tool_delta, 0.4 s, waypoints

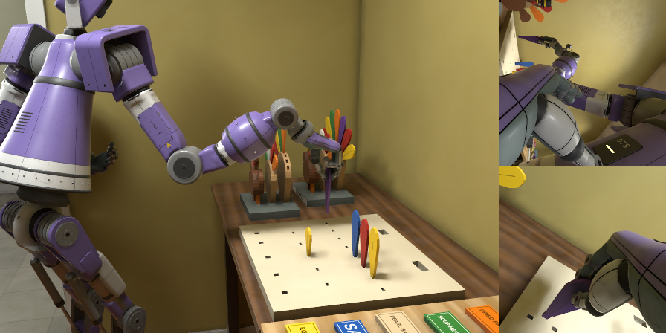R 205 403 1356, 12 99 6, 98 -13 16, 1, tips 15 38 124, 24 55 125, 6 54 125, -10 40 63. L -491 347 1541, 3 -70 -72, -100 -5 0, 96, tips 15 12 123, 21 -106 124, 4 -106 125, -13 -107 122. Base. Camera 583, -1 27 96, 100 3 0

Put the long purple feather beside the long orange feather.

R578479450501515502499t501512496i499493498m500495498r500501495 L500500500500500500500 B500500500
